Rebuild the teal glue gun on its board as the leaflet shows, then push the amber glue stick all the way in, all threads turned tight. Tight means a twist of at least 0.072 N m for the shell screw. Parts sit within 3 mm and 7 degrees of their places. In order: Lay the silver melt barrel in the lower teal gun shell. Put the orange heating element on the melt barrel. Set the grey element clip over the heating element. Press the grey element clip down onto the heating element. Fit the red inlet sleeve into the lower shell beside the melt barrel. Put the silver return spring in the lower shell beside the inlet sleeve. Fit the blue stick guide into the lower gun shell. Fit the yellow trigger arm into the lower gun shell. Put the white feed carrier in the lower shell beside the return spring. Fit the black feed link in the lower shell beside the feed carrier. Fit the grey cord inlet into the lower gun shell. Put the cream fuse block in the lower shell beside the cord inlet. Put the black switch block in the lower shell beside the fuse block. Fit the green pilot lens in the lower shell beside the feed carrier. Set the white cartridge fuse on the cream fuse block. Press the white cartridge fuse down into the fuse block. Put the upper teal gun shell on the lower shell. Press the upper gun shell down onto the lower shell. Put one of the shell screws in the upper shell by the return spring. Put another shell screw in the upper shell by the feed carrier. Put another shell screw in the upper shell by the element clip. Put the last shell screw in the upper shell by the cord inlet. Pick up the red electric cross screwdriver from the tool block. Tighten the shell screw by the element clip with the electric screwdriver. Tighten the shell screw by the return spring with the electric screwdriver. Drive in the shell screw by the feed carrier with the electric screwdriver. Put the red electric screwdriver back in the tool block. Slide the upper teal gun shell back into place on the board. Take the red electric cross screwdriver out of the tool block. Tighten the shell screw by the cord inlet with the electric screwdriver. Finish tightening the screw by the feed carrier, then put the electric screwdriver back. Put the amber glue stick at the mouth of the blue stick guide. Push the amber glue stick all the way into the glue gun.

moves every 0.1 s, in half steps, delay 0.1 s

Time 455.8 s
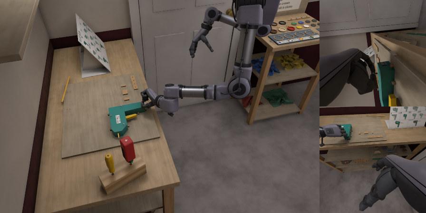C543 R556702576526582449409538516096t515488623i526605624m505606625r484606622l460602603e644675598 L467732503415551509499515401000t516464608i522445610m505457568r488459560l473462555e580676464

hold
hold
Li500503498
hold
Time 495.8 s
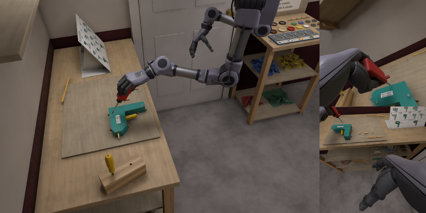C543 R556702576526582449409538516096t515488623i526605624m505606625r484606622l460602603e644675598 L452697489447584490576552538035t511477624i523428625m505426625r488434622l468434609e576682492

hold
hold
L495482503500510494500
L491464508498522487500
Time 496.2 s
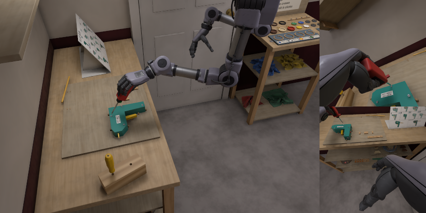C543 R556702576526582449409538516096t515488623i526605624m505606625r484606622l460602603e644675598 L452698489447584490576552538035t514478624i523428625m505427625r488434622l468434609e576682493

L485460511494530482500
L485470514493536478500
L483474517493544475500
L479476519494546474500
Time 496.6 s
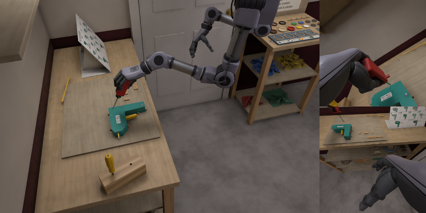C543 R556702577526582449409538516096t515488623i526605624m505606625r484606622l460602603e644675598 L450691492457590497588542519035t514478624i523428625m505427625r488434622l468434609e569681489

L477478520492550472500
L479482521492550472500
L480486520492550472500t512444466
L479490519494548471500
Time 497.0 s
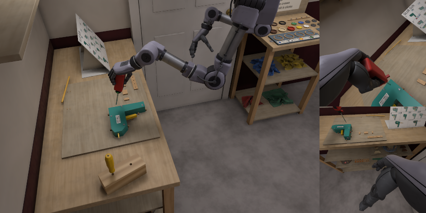C543 R556702576526582449409538516096t515488623i526605624m505606625r484606622l460602603e644675598 L446688496477597504596524484035t514478624i523428625m505427625r488434622l468434609e555676482

L476496519494546471500
L479502519494542474500
L490502512496526486500
L496500505t507444467i497537484m500520491
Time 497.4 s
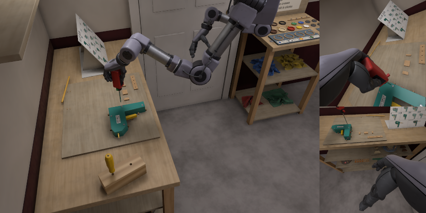C543 R556702576526582449409538516096t515488623i526605624m505606625r484606622l460602603e644675598 L442687500499600503587502451035t518477624i523427625m505428625r488434622l468434609e538668481

hold
hold
L497514497
L495526496
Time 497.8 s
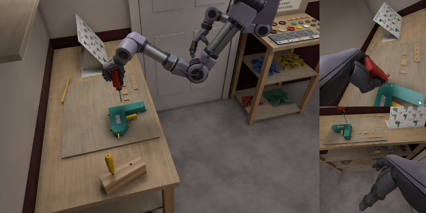C543 R556702576526582449409538516096t515488623i526605624m505606625r484606622l460602603e644675598 L442688501501600502585501447035t518478624i523427625m505428625r488434622l468434609e536667482

L497520497
hold
hold
Lt506444467m500520492
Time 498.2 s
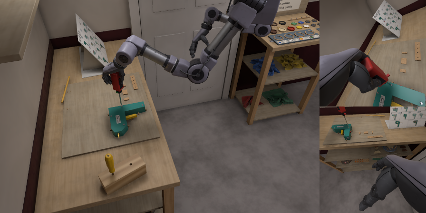C543 R556702576526582449409538516096t515488623i526605624m505606625r484606622l460602603e644675598 L441692500501600502585501447035t518478624i523427625m505428625r488434622l468434609e537667482

hold
hold
L498502499
L498508499
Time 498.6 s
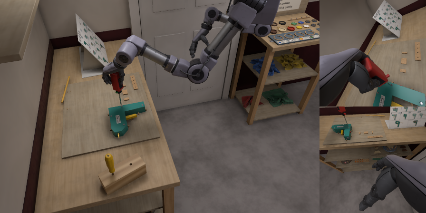C543 R556702576526582449409538516096t515488623i526605624m505606625r484606622l460602603e644675598 L441691500501600502585501447035t515477624i523428625m505427625r488434622l468434609e537667482

L500512500
L500512500
L500512500
hold
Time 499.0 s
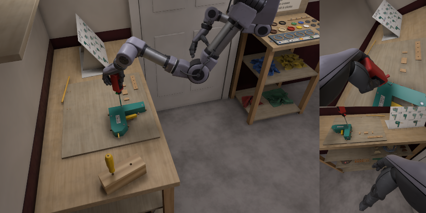C543 R556702576526582449409538516096t515488623i526605624m505606625r484606622l460602603e644675598 L441693500500600502585501447035t515477624i523428625m505427625r488434622l468434609e538668482

hold
hold
hold
hold
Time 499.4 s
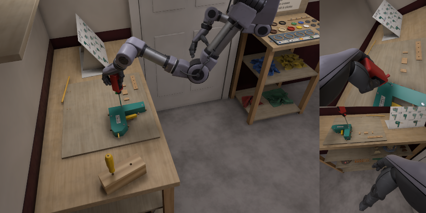C543 R556702576526582449409538516096t515488623i526605624m505606625r484606622l460602603e644675598 L441693500500600503585501447035t515477624i523428625m505427625r488434622l468434609e538668482

hold
hold
hold
hold
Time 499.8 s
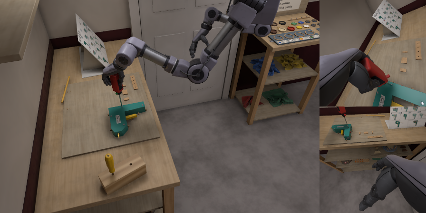C543 R556702576526582449409538516096t515488623i526605624m505606625r484606622l460602603e644675598 L441693500501600502585501447035t514477624i523428625m505427625r488434622l468434609e537668482

hold
hold
hold
L504510498500500497500
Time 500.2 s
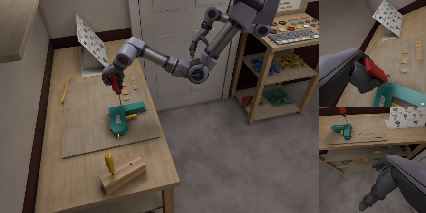C543 R556702576526582449409538516096t515488623i526605624m505606625r484606622l460602603e644675598 L441693501500600503585501447035t514477624i523428625m505427625r488434622l468434609e538668482

hold
L503510500
hold
hold
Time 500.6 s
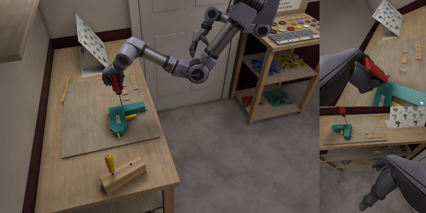C543 R556702576526582449409538516096t515488623i526605624m505606625r484606622l460602603e644675598 L441693500501600502585500447035t514477624i523428625m505427625r488434622l468434609e537668482

hold
L504510501
hold
L506512500
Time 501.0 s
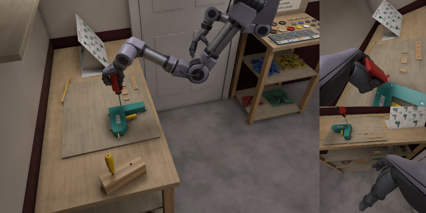C543 R556702576526582449409538516096t515488623i526605624m505606625r484606622l460602603e644675598 L441694500501600503585501447035t514477624i523427625m505427625r488434622l468434609e537668482

L504512498
hold
hold
L503510503
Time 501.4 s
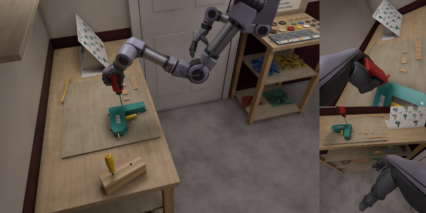C543 R556702576526582449409538516096t515488623i526605624m505606625r484606622l460602603e644675598 L441694500501600502585501447035t514477624i523428625m505427625r488434622l468434609e537668482

hold
hold
L504510498
hold
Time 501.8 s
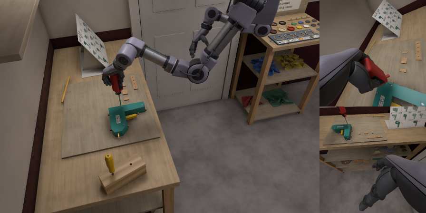C543 R556702576526582449409538516096t515488623i526605624m505606625r484606622l460602603e644675598 L441694501501600503585501447035t514477624i523427625m505427625r488434622l468434609e537668482

hold
hold
L503510500
hold
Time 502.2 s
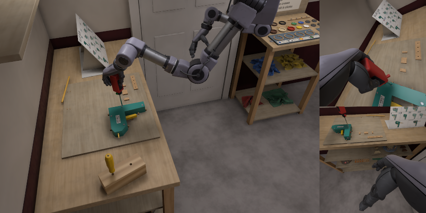C543 R556702576526582449409538516096t515488623i526605624m505606625r484606622l460602603e644675598 L441694500501600503585501447035t514477624i523428625m505427625r488434622l468434609e538668482

hold
hold
hold
Lt511444468m500522491
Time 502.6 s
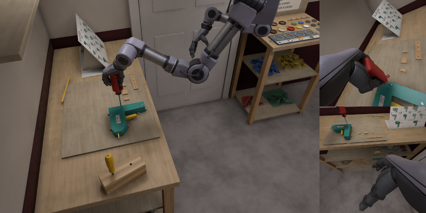C543 R556702576526582449409538516096t515488623i526605624m505606625r484606622l460602603e644675598 L441694500501600502585501447035t514477624i523427625m505427625r488434622l468434609e537668482

L506512500
hold
hold
L503510500
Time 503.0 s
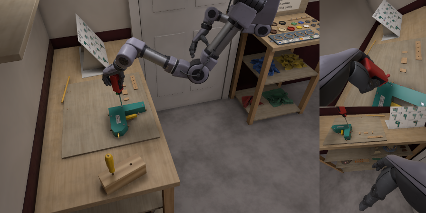C543 R556702576526582449409538516096t515488623i526605624m505606625r484606622l460602603e644675598 L441694500501600503585501447035t515477624i523428625m505427625r488434622l468434609e538668482

hold
hold
hold
hold
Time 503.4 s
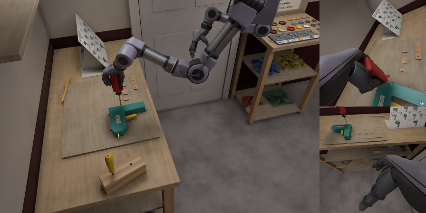C543 R556702576526582449409538516096t515488623i526605624m505606625r484606622l460602603e644675598 L441694500501600502585500447035t516477624i523428625m505427625r488434622l468434609e537668482

hold
hold
hold
L503510500
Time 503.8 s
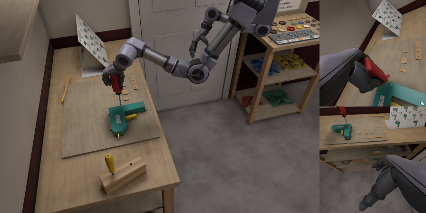C543 R556702576526582449409538516096t515488623i526605624m505606625r484606622l460602603e644675598 L441694500501600502585501447035t516477624i523427625m505427625r488434622l468434609e538668482

hold
hold
hold
L504512501
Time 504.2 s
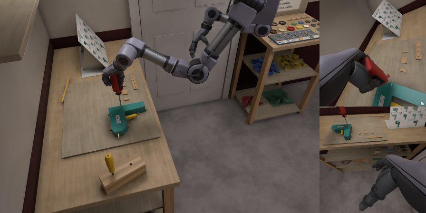C543 R556702576526582449409538516096t515488623i526605624m505606625r484606622l460602603e644675598 L441694500501600502585501447035t516477624i523428625m505427625r488434622l468434609e537668482

hold
L506510500
hold
hold
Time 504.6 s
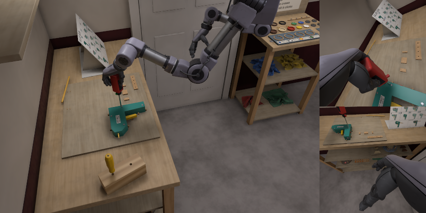C543 R556702576526582449409538516096t515488623i526605624m505606625r484606622l460602603e644675598 L441694500501600502585501447035t516477624i523428625m505427625r488434622l468434609e538668482

hold
hold
hold
L500506500
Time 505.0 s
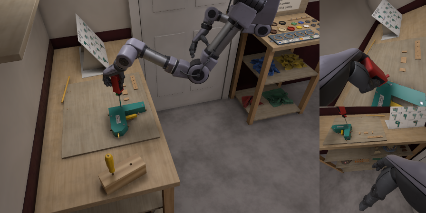C543 R556702576526582449409538516096t515488623i526605624m505606625r484606622l460602603e644675598 L441695500501600503585501447035t516477624i523428625m505428625r488434622l468434609e538668482

hold
L503508500
hold
hold
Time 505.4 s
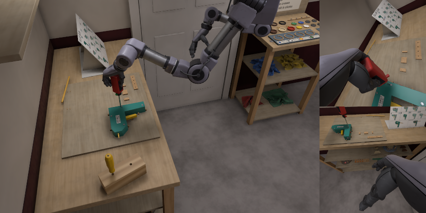C543 R556702576526582449409538516096t515488623i526605624m505606625r484606622l460602603e644675598 L441695500501600503585501447035t516477624i523428625m505428625r488434622l468434609e538668482

L503510500
hold
hold
hold
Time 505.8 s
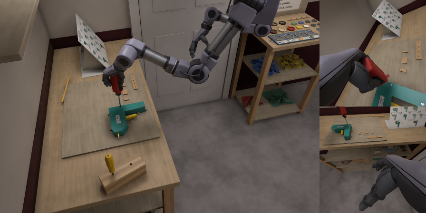C543 R556702576526582449409538516096t515488623i526605624m505606625r484606622l460602603e644675598 L441695500500600503585501447035t516477624i523428625m505428625r488434622l468434609e538668482

hold
hold
hold
hold
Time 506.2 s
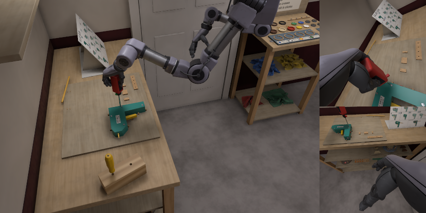C543 R556702576526582449409538516096t515488623i526605624m505606625r484606622l460602603e644675598 L441695501500600503585501447035t516477624i523428625m505428625r488434622l468434609e538668482

hold
Lt508444468i497536484
hold
hold
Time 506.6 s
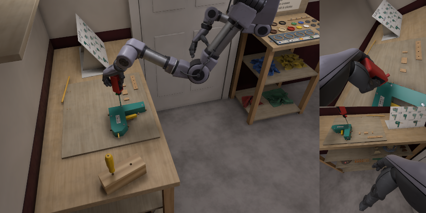C543 R556702576526582449409538516096t515488623i526605624m505606625r484606622l460602603e644675598 L441695501500600503585502447035t516477624i523428625m505428625r488434622l468434609e538668482

L504508498
L504504498
L504494498
L503486500
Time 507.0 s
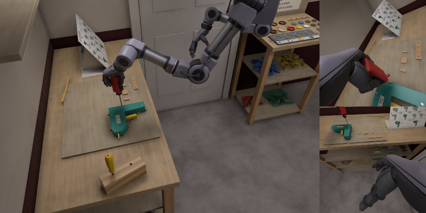C543 R556702576526582449409538516096t515488623i526605624m505606625r484606622l460602603e644675598 L441695500501600503585501447035t515477624i523428625m505427625r488434622l468434609e538668482

L500486500
L497490500
hold
hold
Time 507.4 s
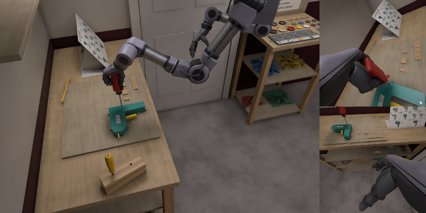C543 R556702576526582449409538516096t515488623i526605624m505606625r484606622l460602603e644675598 L441693500501600503585500447035t514477624i523428625m505427625r488434622l468434609e538668482

L498478499
L498462499
L497470497
L498490499
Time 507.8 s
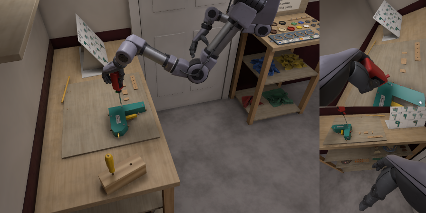C543 R556702576526582449409538516096t515488623i526605624m505606625r484606622l460602603e644675598 L441689500501600503585500447035t514477624i523428625m505427625r488434622l468434609e536667482

hold
hold
L500510500
L502520501
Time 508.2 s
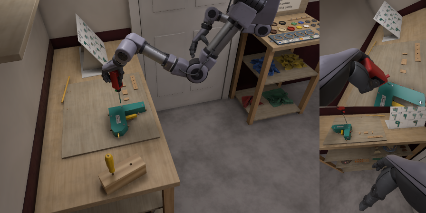C543 R556702576526582449409538516096t515488623i526605624m505606625r484606622l460602603e644675598 L441688500501600502585500447035t514477624i523428625m505427625r488434622l468434609e536667481

L502516501
hold
hold
hold
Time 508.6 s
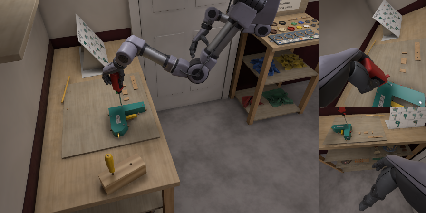C543 R556702576526582449409538516096t515488623i526605624m505606625r484606622l460602603e644675598 L441692500501600502585500447035t514477624i523428625m505427625r488434622l468434609e537667482

hold
L500504500
L500512500
L500514500
L500510500
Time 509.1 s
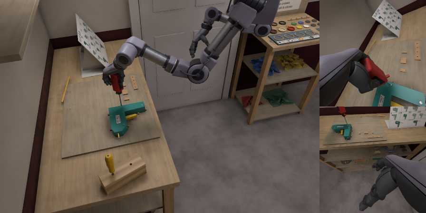C543 R556702576526582449409538516096t515488623i526605624m505606625r484606622l460602603e644675598 L441693500501600502585500447035t514477624i523428625m505427625r488434622l468434609e537668482

L497508500
L500510500
hold
hold
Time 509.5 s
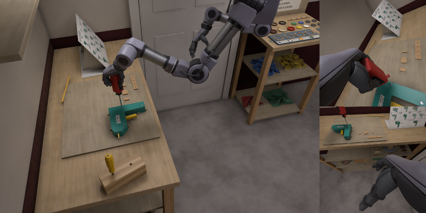C543 R556702576526582449409538516096t515488623i526605624m505606625r484606622l460602603e644675598 L441695500501600502585500447035t514477624i523428625m505427625r488434622l468434609e538668482

L502508501
hold
hold
hold
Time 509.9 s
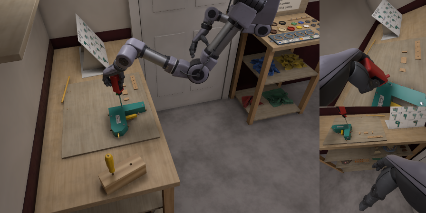C543 R556702576526582449409538516096t515488623i526605624m505606625r484606622l460602603e644675598 L441695501501600502585500447035t514477624i523428625m505427625r488434622l468434609e538668482

L503504500500496500500
L503500500502492501500
L503492500
L501484498
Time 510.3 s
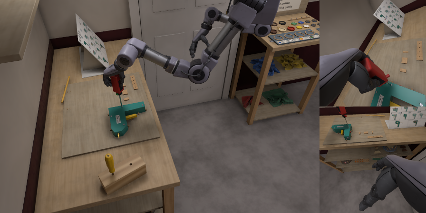C543 R556702576526582449409538516096t515488623i526605624m505606625r484606622l460602603e644675598 L441695501501600503587501451035t515477624i523428625m505427625r488434622l468434609e538668483

L498482499
hold
hold
hold
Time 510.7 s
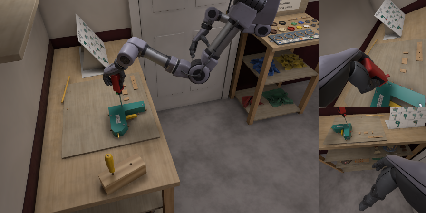C543 R556702576526582449409538516096t515488623i526605624m505606625r484606622l460602603e644675598 L442693500501600503587501451035t515477624i523428625m505427625r488434622l468434609e538668482

L513496482511500512500
L531500464521500521500
L543508453527502526500
L541508456529502528500
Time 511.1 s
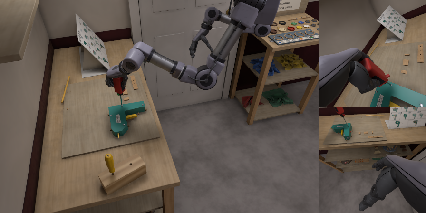C543 R556702576526582449409539516096t515488623i526605624m505606625r484606622l460602603e644675598 L445693496491599513586514452035t515477624i523428625m505427625r488434622l468434609e545670473

L539510457529502525500
L541516459529502525500
L540522460529502528500
L540526466526502525500
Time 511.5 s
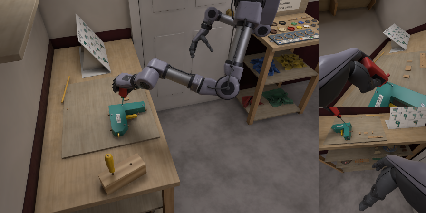C543 R556702576526582449409538516096t515488623i526605624m505606625r484606622l460602603e644675599 L452695488472590532581540457034t519476624i523426625m505427625r488434622l468434609e563666449

L529524475517500514500t503447470i497540484
L515520489t500446466i497539486m500520493
L507516501
hold
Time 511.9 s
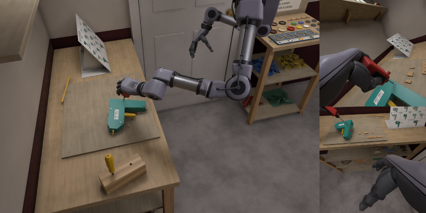C543 R556702576526582449409538516096t515488623i526605624m505606625r484606622l460602603e644675598 L456695484465584542577551463034t524474623i523423625m505427625r488434622l468434609e570659438

hold
hold
L499508504496502499500
L493500505495502496500
L489494506494502495500
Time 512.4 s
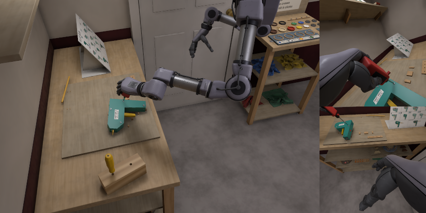C543 R556702576526582449409538516096t515488623i526605624m505606625r484606622l460602603e644675598 L456695484466584542578550462034t523474623i523423625m505427626r488434622l468434609e570659438

L489490506492500493500
L487488509491500492500
L485488511491502492500
L484488513489502491500t507446466i497538486m500523491
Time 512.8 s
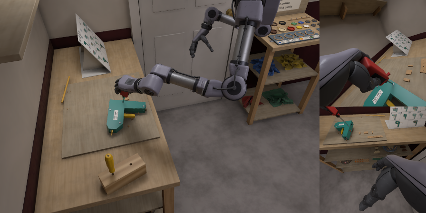C543 R556702576526582449409538516096t515488623i526605624m505606625r484606622l460602603e644675598 L454694486471588538581544460034t519474623i523424625m505426626r488434622l468434609e566662442

L482486511488502490500
L483486514488500490500
L484488513489500491500
L489492509495500493500
